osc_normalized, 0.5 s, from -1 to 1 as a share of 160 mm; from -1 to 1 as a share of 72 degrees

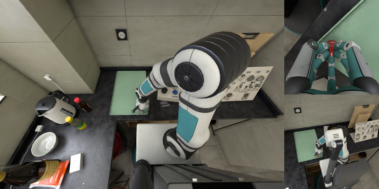R 325 180 32, 0 0 -100, 99 -10 0, 18, tips 0 -21 146, 19 -6 146, 8 9 147, -10 14 145, -12 -4 147. Base. Camera 10 187 759, 53 -1 -85, -1 -100 0

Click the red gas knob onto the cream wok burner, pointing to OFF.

[0.032, -0.026, 0.118, 0.003, -0.006, 0.021, 1.00, 0.000, 0.042, -0.020, -0.051, -0.004, -0.026, -0.046, -0.047, -0.044, 0.038, -0.037, -0.031, 0.050, 0.048, -0.045, 0.000, 0.000, 0.000]
